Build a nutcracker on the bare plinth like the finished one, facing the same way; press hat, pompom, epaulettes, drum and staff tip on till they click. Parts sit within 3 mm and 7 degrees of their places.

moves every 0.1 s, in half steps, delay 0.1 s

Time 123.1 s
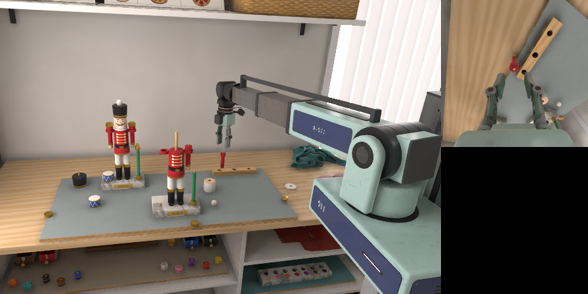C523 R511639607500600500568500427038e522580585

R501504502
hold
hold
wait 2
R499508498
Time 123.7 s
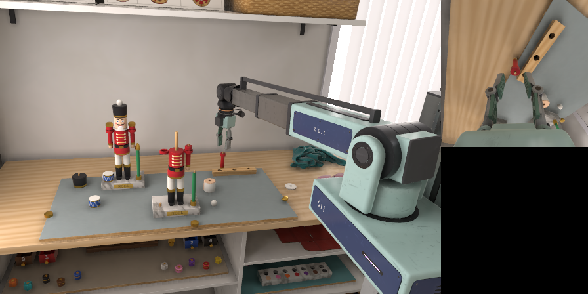C523 R512640608500600500568500427038e522581585

R499520496
R499538496
R499550496
R499548498
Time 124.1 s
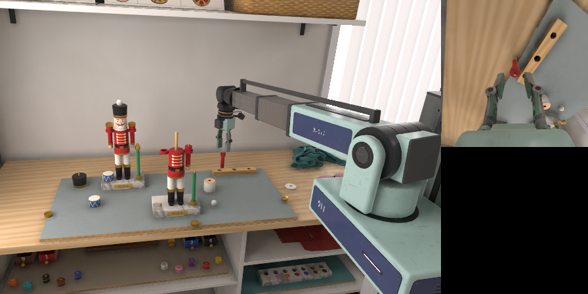C523 R511644607500600500568500427038e522583585

R499538498
hold
R502512499
hold
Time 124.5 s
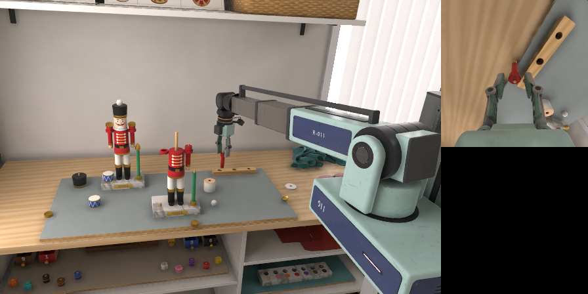C523 R511649607500600500568500427038e522589585

hold
R500500500500502500462
hold
hold
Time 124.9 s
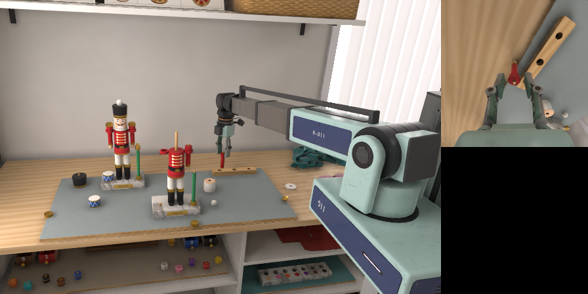C523 R512650607500600500568500427032e522589585

hold
hold
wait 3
R500490500
R497476497
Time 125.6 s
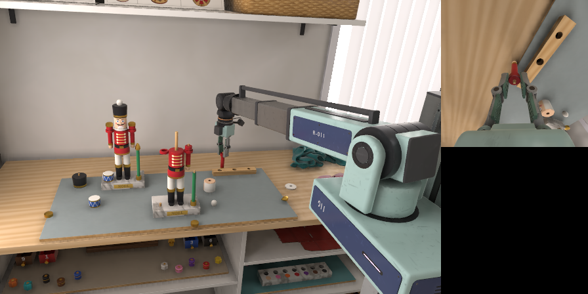C523 R511650607500600500568500426022e522589585

R487454487
R472434471
R450416451
R430402433500498500500
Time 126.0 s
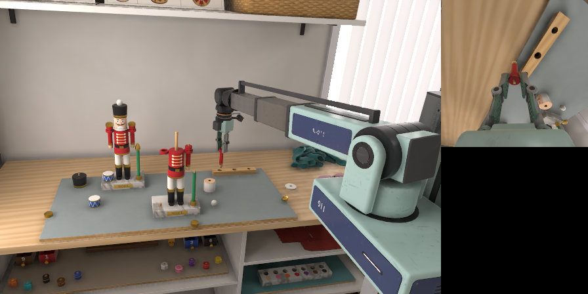C523 R509642605500600500567500426022e521584583

R413396415
R403394403
R399398396
R395402391
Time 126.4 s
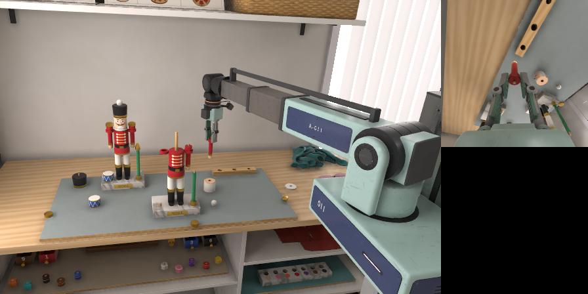C523 R496626592500600501568500427022e511571572

R392408388
R391414384
R393420379
R396422376
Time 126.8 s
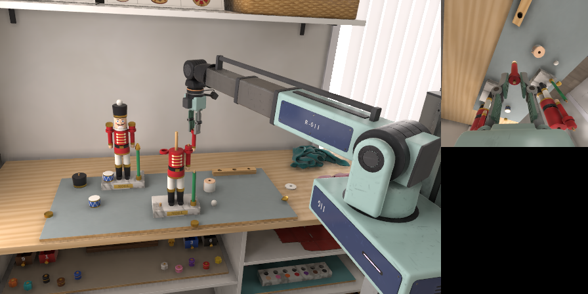C523 R479612574500600501568500427022e497558556

R405420369
R417416363
R436414357
R455412355
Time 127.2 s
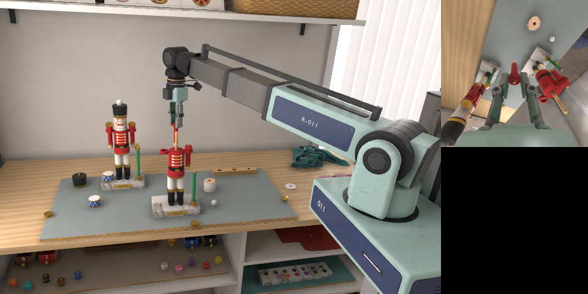C523 R465599554500600501568500427022e484547539

R474416361
R488422372
R495438388
R499456408
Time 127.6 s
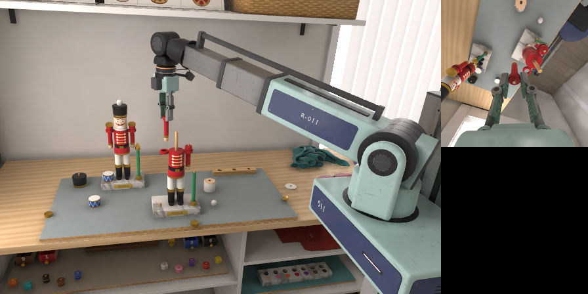C523 R460586532500600501568501427022e480536519

R500478435
R499496458
hold
hold
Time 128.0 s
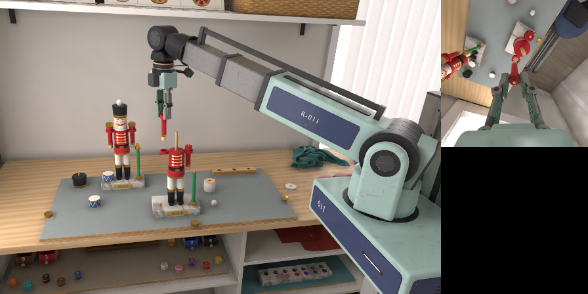C523 R460582522500600500568500427022e480531508

R501502496
hold
hold
R500500500
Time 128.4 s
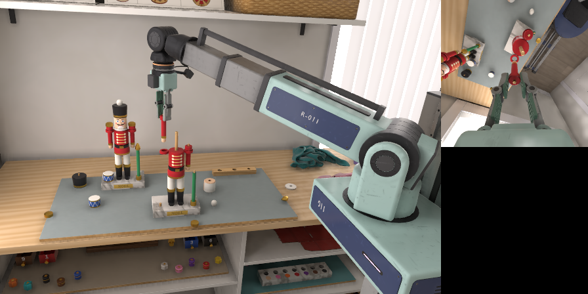C523 R460583521500600500568500427022e480532507

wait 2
R501510502
R501520502
R503534501
R502540499
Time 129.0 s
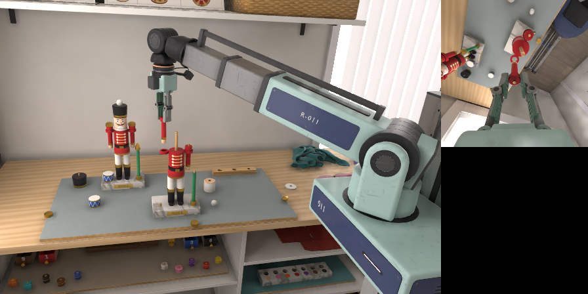C523 R460584521500600500568500427022e481533507

R502538499
R500532500
R500532500
R500538500
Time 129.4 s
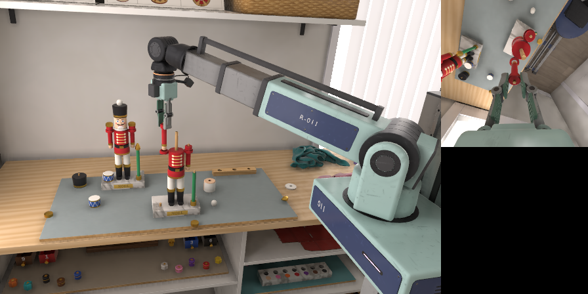C523 R461590521500600500568500427022e481538507

R500554500
R500570500
R500578500
R500576500
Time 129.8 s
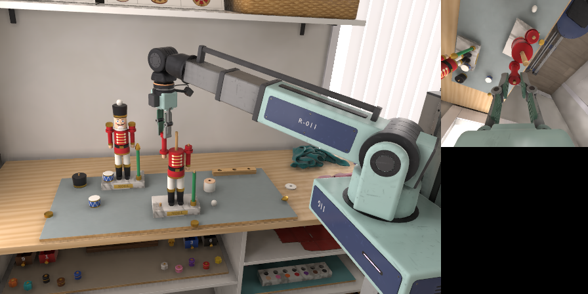C523 R461599521500600500568500427022e481544507

R500560500
R500542500
R500524500
hold
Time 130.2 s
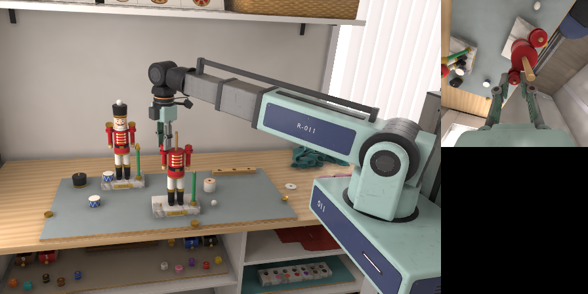C523 R460608521500600500568500427022e481553507

hold
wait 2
R500500500500500500511
hold
hold
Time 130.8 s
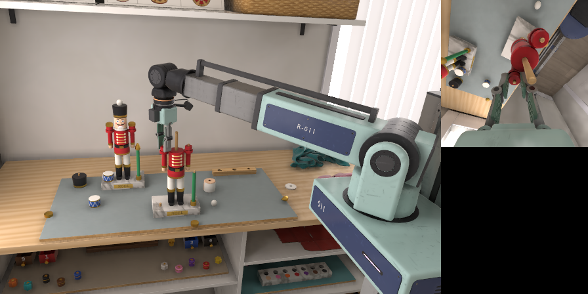C523 R461609521500600500568500427022e481554507

hold
hold
hold
R500488500
R500474500
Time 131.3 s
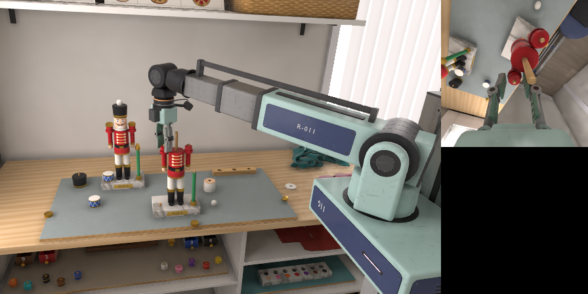C523 R461609521500600500568500427034e481554507

R500446500
R504424501500500500528
R515404506
R529398512
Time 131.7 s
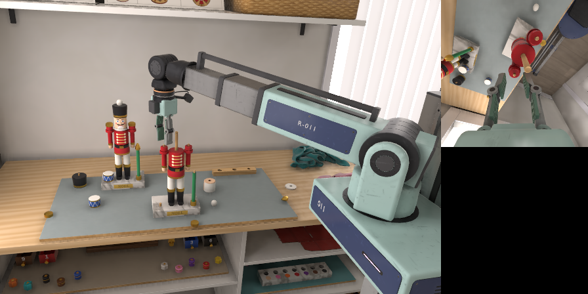C523 R461600521500600500568500427034e481549507

R549418520
R570446528
R595490539
R616524546
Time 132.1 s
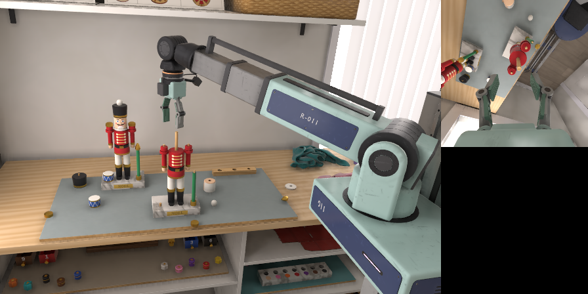C523 R468588524500600500568500427061e487537509

R635554553
R644570554
R650580554
R650584554
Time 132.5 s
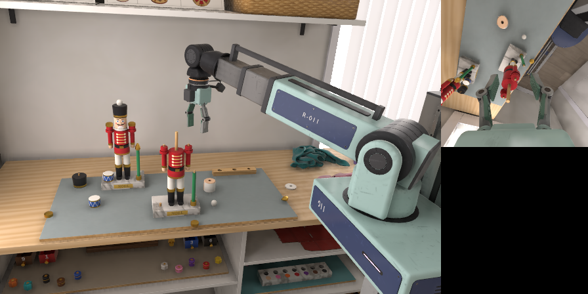C523 R489596533500600500568500427061e504542515

R652586553
R652586553
R652586553
R652586553
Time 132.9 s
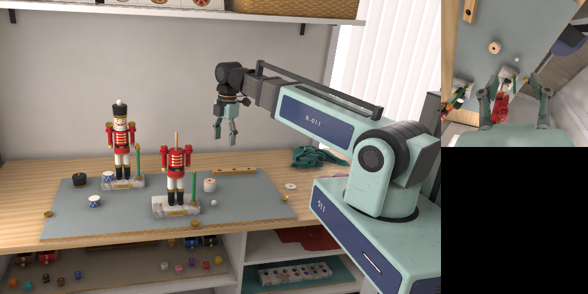C523 R513610541500600500568500427061e525554521

R650588554
R647590557
R644592560499504498500
R641592564499510498500
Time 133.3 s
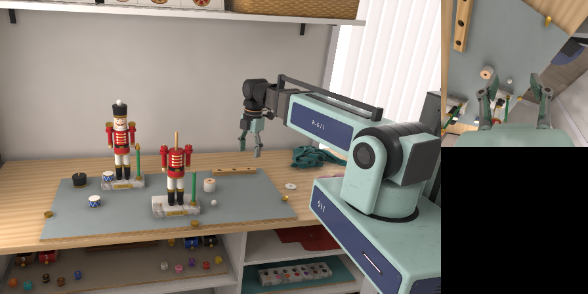C523 R536624550499600500568500427062e545565527

R638594569499518498500
R633596572502522499500
R630598575502524499500
R625598579502524499500
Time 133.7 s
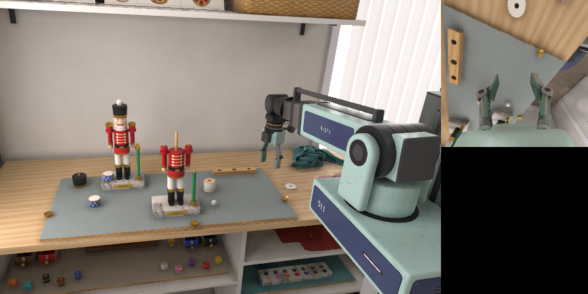C523 R557639561499600499561500421062e563577536

R616594578501524497500
R606590575501522497500
R588582562499518498500
R569574549500512500500
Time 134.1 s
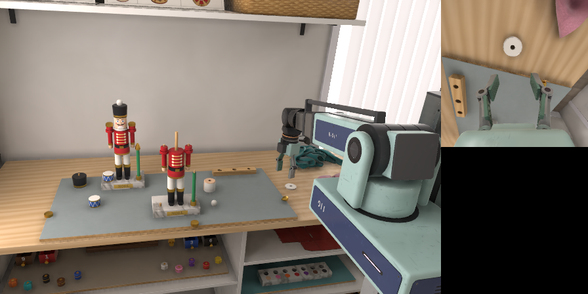C523 R575653573500600500551500414061e578590548

R547558533500508500500
R527542519
R513524508
hold
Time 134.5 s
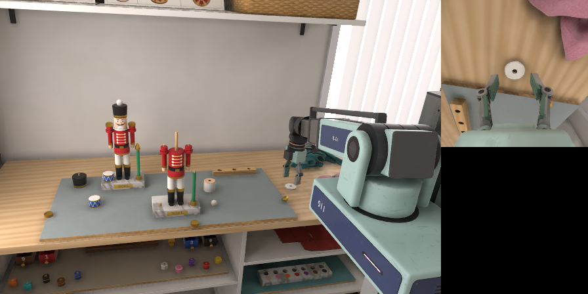C523 R583662578499600499547500412062e585599554

hold
R501502502
hold
hold
R500500500
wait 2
R499510498
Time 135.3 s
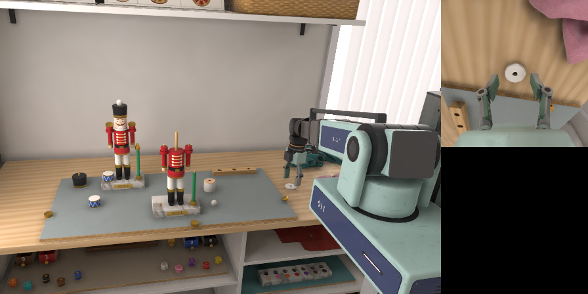C523 R583663579500600500547500412062e585600555

R499522496502502499500
R499532496
R499532498
R500524500
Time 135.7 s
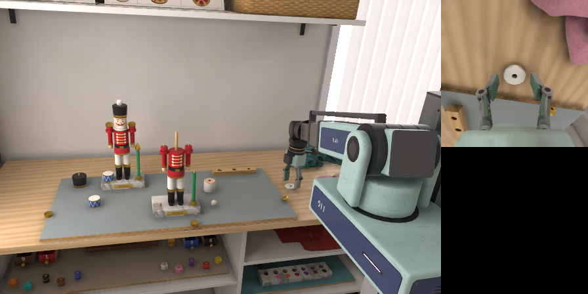C523 R583667578500600500546500411061e585602554

R500514500
hold
hold
R500500500500500500460
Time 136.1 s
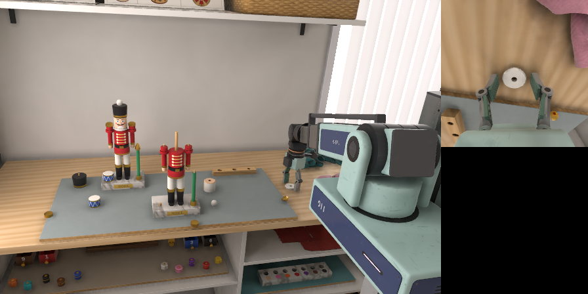C523 R583669578500600500546500411062e585605554

R500500500500500500460
R500500500500500500460
R500500500500500500460
R500500500500500500490
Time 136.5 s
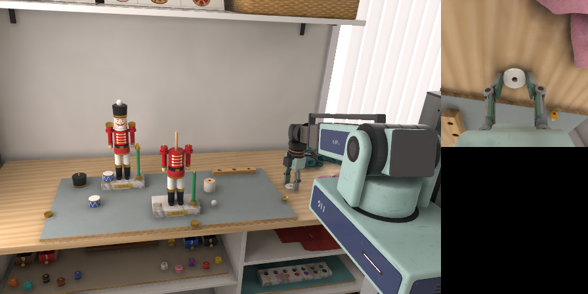C523 R583669578500600500546500411045e585605554

R500500500500500500490
R500500500500500500490
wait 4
R500488500
R497474499
R487450494
R470430485
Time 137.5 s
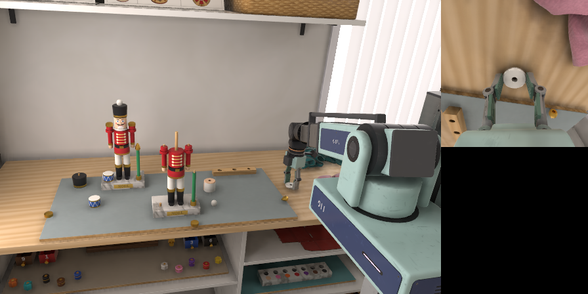C523 R583667578500600500546500411045e585603554

R438414470
R408404456
R383402444
R370402437
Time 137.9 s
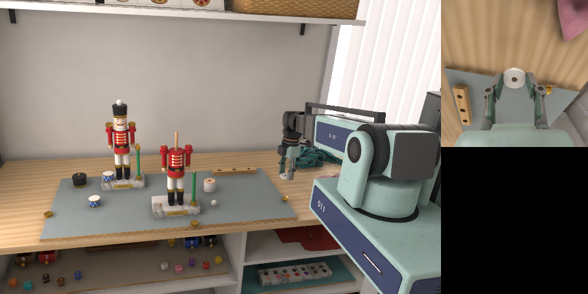C523 R573653574500600501546500411045e579593550

R363404433
R360406432
R358406431
R358406431
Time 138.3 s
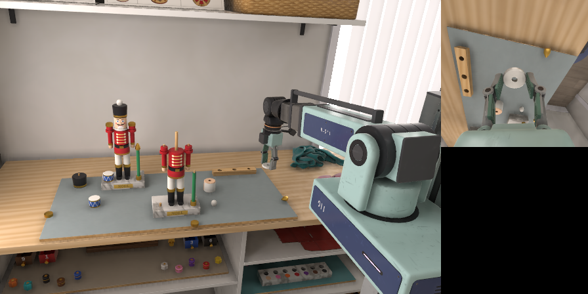C523 R552638563501600501546500411045e562580540

R358404431
R358404431498498501500
R359404430
R358406431
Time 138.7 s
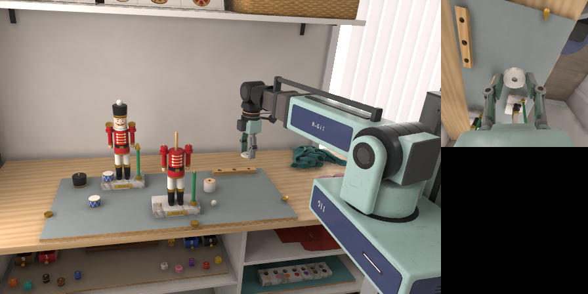C523 R529623552501600501547500412045e544568531

R358406431
R358406431
R358406431
R358404433
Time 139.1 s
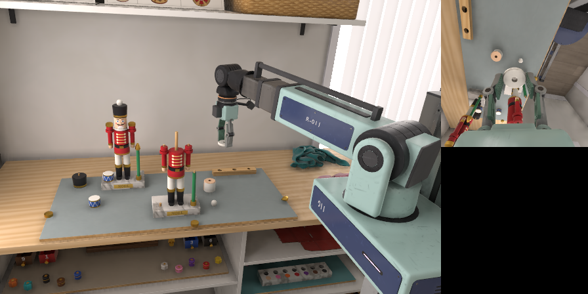C523 R507608541501600500547500412045e525555523

R358404433
R361406434
R368414436
R380424442
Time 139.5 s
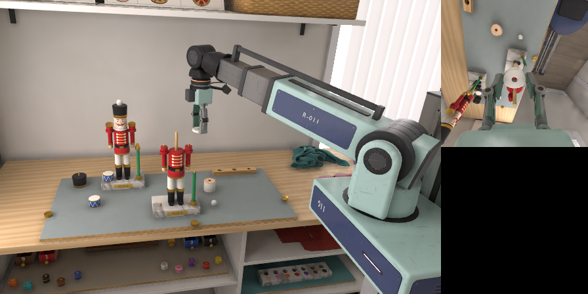C523 R485593531501600500547500412045e506543515

R398444451
R417464460
R443486472
R465502482
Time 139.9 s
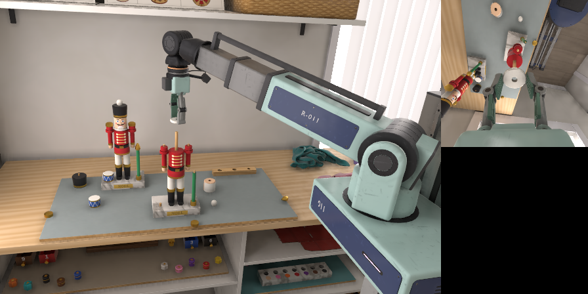C523 R470585523501600500547500412045e490534509

R482508491
hold
R497504499
hold
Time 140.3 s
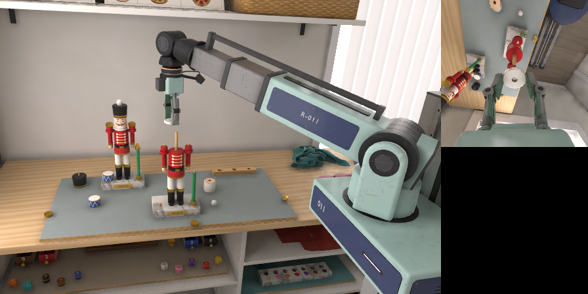C523 R466585521500600500547500412045e486534507

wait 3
R508506504
R513514506
R520528510
R523540512
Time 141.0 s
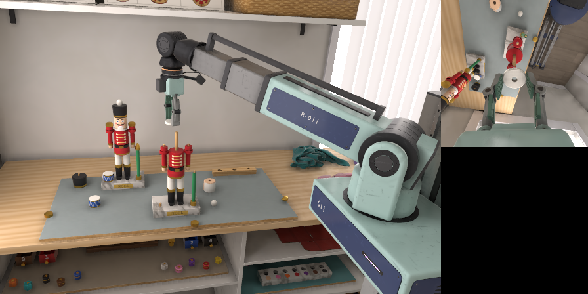C523 R467586522500600500547500412045e487535508

R518542509503500501500
R512536505
R505530503
R503530501500500500500
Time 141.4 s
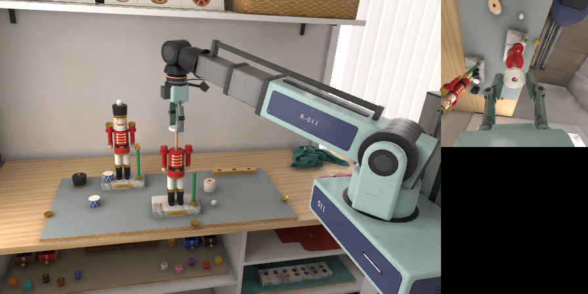C523 R470592523500600501547501412045e490540508

R500544500
R500558500
R500568500
R500570500
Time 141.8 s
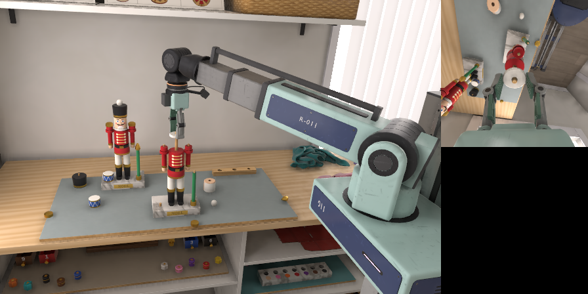C523 R470598523500600501547501412045e490545508

R500558500
R500542500
R500524500
hold
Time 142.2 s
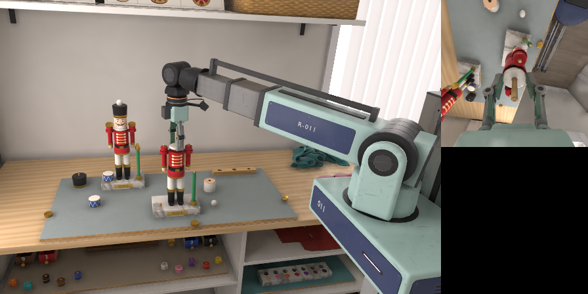C523 R470608523500600500547500412045e490554508

hold
hold
R500500500500500500510
hold
hold
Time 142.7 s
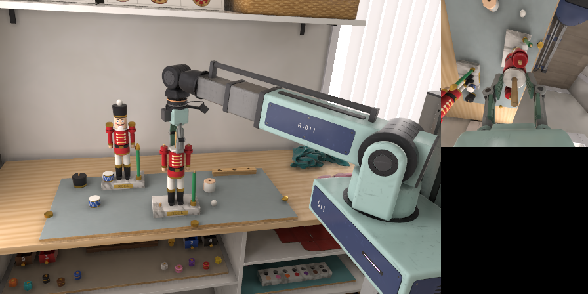C523 R470610523500600501547501412045e491555508

hold
hold
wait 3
R500490500
R500476500
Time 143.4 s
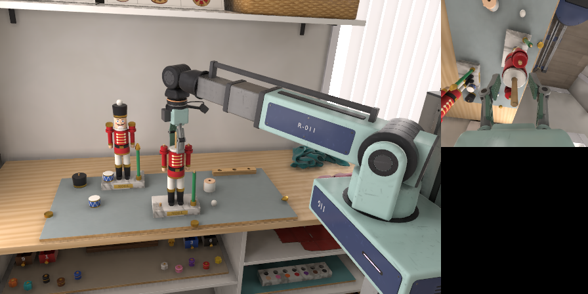C523 R470610523500600501547501412055e491555508

R500450500
R500428500
R500412500500498500500
R503410501500496500505
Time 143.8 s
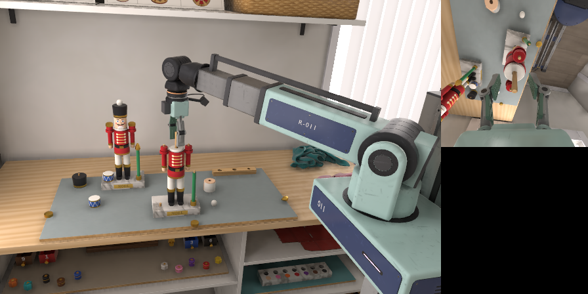C523 R470602523500600501547501412055e490550508

R509426510500492500500
R517454520500488500500
R528490535500482500500
R536522547500474500500
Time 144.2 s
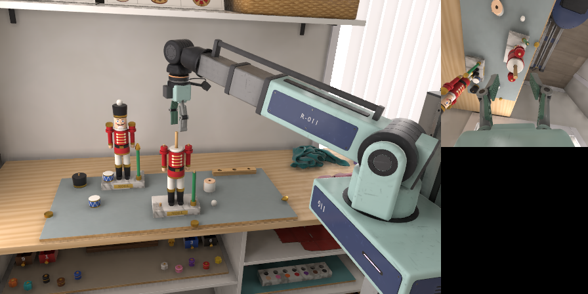C523 R472591525500600501551501414060e491539509

R546552558500460500500
R554574569499448498500
R560586573499436498500
R560590575500430500500
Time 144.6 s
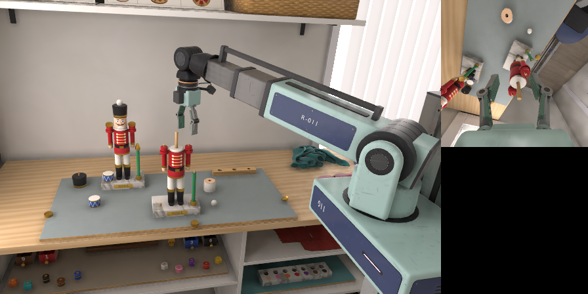C523 R479599534500600500568500427060e497544516

R560592573502424499500
R556594570502422499500
R553598567502422499500
R552602563500422500500
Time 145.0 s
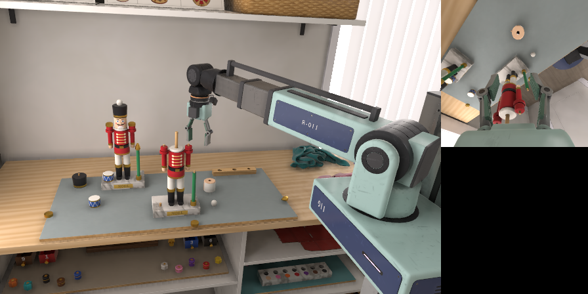C523 R488613546500600500591500460060e504556526

R549608560500422500500
R545614553500424500500
R538616546502432499500
R529614537502440499500
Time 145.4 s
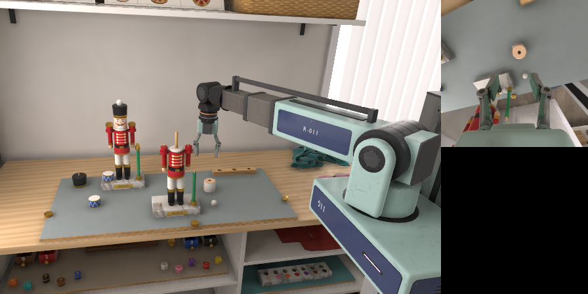C523 R495630555500600500600500500060e511570535

R521604527502452499500
R514590517500464500500
R507568508500476500500
R504548505500486500500
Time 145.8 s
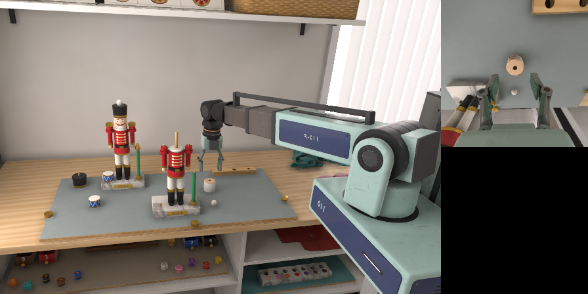C523 R499647559500600500597500525060e514585539

R501528502
hold
hold
hold
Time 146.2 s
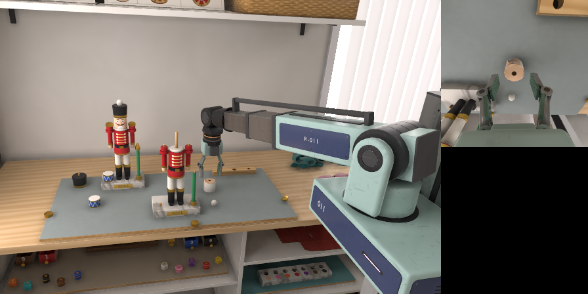C523 R499651560500600500595500530060e514590540

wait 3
R502508499500498500500
R501520497500496500500
R499538498
R499550498500496500500
R500550500
